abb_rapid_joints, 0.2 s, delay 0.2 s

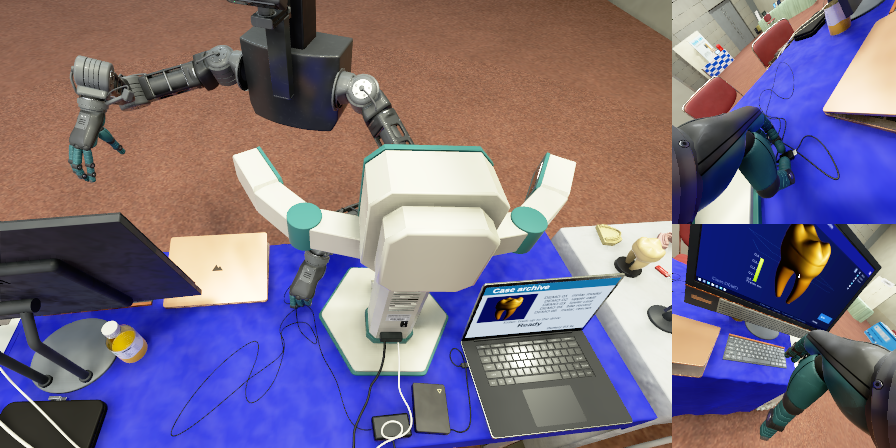R joints 65 56 -34 109 62 -98 35, 552 -317 976, 0 0 -100, 100 0 0, 96, tips 15 -12 123, 21 106 124, 4 106 125, -13 107 122. L joints 48 50 -51 97 45 -66 34, 622 267 720, 0 -1 -100, -100 10 0, 2, tips 18 -33 106, 18 -57 109, 7 -44 65, -10 -42 57. Torso joints 147. Base. Camera 1053 489 1624, -61 -19 -77, -33 94 3
T_ROB_R: MoveAbsJ [64.8,56.4,-33.9,109.2,61.7,-98.0,34.8], vmax, fine, tool0;
T_ROB_R: g_MoveTo 96.0;
T_ROB_R: Set_thumb [14.9,-12.0,123.1];
T_ROB_R: Set_index [21.1,105.6,124.2];
T_ROB_R: Set_middle [3.9,106.3,125.3];
T_ROB_R: Set_ring [-12.5,106.7,121.6];
T_ROB_L: MoveAbsJ [48.1,49.7,-50.8,97.4,45.2,-65.7,34.4], vmax, fine, tool0;
T_ROB_L: g_MoveTo 1.9;
T_ROB_L: Set_thumb [17.9,-33.4,106.5];
T_ROB_L: Set_index [18.3,-57.0,108.6];
T_ROB_L: Set_middle [6.5,-43.6,64.5];
T_ROB_L: Set_ring [-10.1,-41.8,56.8];
Set_torso [146.9];
Set_base [0.0,0.0,0.0];

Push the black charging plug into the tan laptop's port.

T_ROB_L: MoveAbsJ [48.5,42.8,-52.2,99.1,31.6,-78.5,55.3], vmax, fine, tool0;
T_ROB_L: g_MoveTo 0.0;
T_ROB_L: Set_thumb [17.7,-38.3,103.2];
T_ROB_L: Set_index [19.6,-49.7,104.5];
T_ROB_L: Set_middle [6.5,-44.6,62.7];
T_ROB_L: Set_ring [-10.1,-42.8,55.9];
